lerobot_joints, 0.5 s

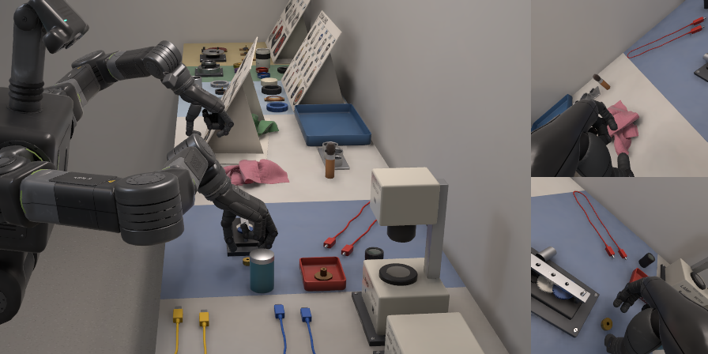R joints 111 42 -99 125 -122 81 -92, 483 -120 44, 0 0 -100, 100 -2 0, 41, tips 15 19 124, 24 75 125, 6 74 125, -10 40 66, -21 39 60. L joints 114 81 -83 132 78 -81 51, 422 304 127, 0 0 -100, -100 2 0, 22, tips 16 -21 107, 16 -73 108, 6 -43 74, -10 -40 66, -21 -39 59. Torso joints 174. Base. Camera 381 -1491 733, 9 93 -37, 99 -10 0
{"right_j1.pos": 110.9, "right_j2.pos": 42.2, "right_j3.pos": -99.0, "right_j4.pos": 124.6, "right_j5.pos": -121.8, "right_j6.pos": 80.8, "right_j7.pos": -92.1, "right_grip.pos": 43, "right_thumb_x.pos": 14.6, "right_thumb_y.pos": 18.5, "right_thumb_z.pos": 124.0, "right_index_x.pos": 23.7, "right_index_y.pos": 74.5, "right_index_z.pos": 125.2, "right_middle_x.pos": 6.3, "right_middle_y.pos": 74.2, "right_middle_z.pos": 125.2, "right_ring_x.pos": -9.6, "right_ring_y.pos": 39.9, "right_ring_z.pos": 66.1, "right_little_x.pos": -21.3, "right_little_y.pos": 39.2, "right_little_z.pos": 59.6, "left_j1.pos": 114.5, "left_j2.pos": 81.2, "left_j3.pos": -82.7, "left_j4.pos": 132.5, "left_j5.pos": 77.7, "left_j6.pos": -80.5, "left_j7.pos": 51.1, "left_grip.pos": 23, "left_thumb_x.pos": 16.5, "left_thumb_y.pos": -20.9, "left_thumb_z.pos": 106.8, "left_index_x.pos": 16.5, "left_index_y.pos": -72.9, "left_index_z.pos": 107.7, "left_middle_x.pos": 6.0, "left_middle_y.pos": -43.5, "left_middle_z.pos": 74.2, "left_ring_x.pos": -9.6, "left_ring_y.pos": -40.3, "left_ring_z.pos": 65.8, "left_little_x.pos": -21.4, "left_little_y.pos": -39.1, "left_little_z.pos": 59.5, "t1.pos": 174.1, "forward.pos": 0.0, "left.pos": 0.0, "turn_left.pos": 0.0}

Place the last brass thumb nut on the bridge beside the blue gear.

{"right_j1.pos": 107.7, "right_j2.pos": 42.1, "right_j3.pos": -100.9, "right_j4.pos": 124.8, "right_j5.pos": -126.3, "right_j6.pos": 79.5, "right_j7.pos": -90.4, "right_grip.pos": 27, "right_thumb_x.pos": 15.0, "right_thumb_y.pos": 24.4, "right_thumb_z.pos": 124.0, "right_index_x.pos": 23.7, "right_index_y.pos": 66.5, "right_index_z.pos": 125.2, "right_middle_x.pos": 6.2, "right_middle_y.pos": 64.0, "right_middle_z.pos": 125.2, "right_ring_x.pos": -9.6, "right_ring_y.pos": 39.9, "right_ring_z.pos": 66.2, "right_little_x.pos": -21.6, "right_little_y.pos": 39.4, "right_little_z.pos": 59.0, "left_j1.pos": 114.5, "left_j2.pos": 81.2, "left_j3.pos": -82.7, "left_j4.pos": 132.5, "left_j5.pos": 77.7, "left_j6.pos": -80.6, "left_j7.pos": 51.1, "left_grip.pos": 23, "left_thumb_x.pos": 16.4, "left_thumb_y.pos": -21.0, "left_thumb_z.pos": 106.8, "left_index_x.pos": 16.3, "left_index_y.pos": -72.9, "left_index_z.pos": 107.7, "left_middle_x.pos": 6.5, "left_middle_y.pos": -43.8, "left_middle_z.pos": 74.6, "left_ring_x.pos": -9.6, "left_ring_y.pos": -40.4, "left_ring_z.pos": 66.0, "left_little_x.pos": -21.1, "left_little_y.pos": -39.4, "left_little_z.pos": 58.6, "t1.pos": 174.0, "forward.pos": 0.0, "left.pos": 0.0, "turn_left.pos": 0.0}
